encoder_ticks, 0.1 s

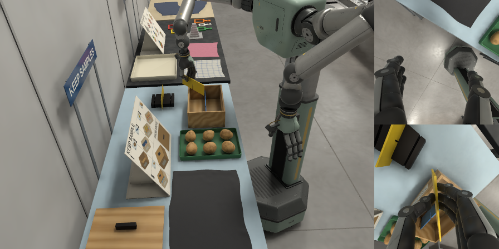R joints 98 58 -120 114 -72 -2 -53, 420 -327 176, -10 -3 -99, -95 -30 10, 0, tips 0 -9 144, 23 6 147, 0 6 146, -23 6 147. L joints -21 120 -10 128 -48 4 -138, 348 439 230, 0 0 -100, 0 -100 0, 126, tips 0 76 145, 23 -74 147, 0 -74 147, -23 -74 147. Torso joints 888. Base. Camera 1027 1154 1052, -29 -74 -60, -91 40 -5
3167,2703,680,3344,1232,2028,1440,0,0,-9,144,23,6,147,0,6,146,-23,6,147,1812,3409,1932,3499,1506,2092,477,126,0,76,145,23,-74,147,0,-74,147,-23,-74,147,888,0,0,2048

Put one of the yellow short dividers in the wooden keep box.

3161,2658,679,3421,1231,1992,1405,0,0,18,126,23,-11,138,0,-10,138,-23,-11,138,1808,3407,1933,3497,1507,2090,476,126,0,76,145,23,-74,147,0,-74,147,-23,-74,147,889,0,0,2048
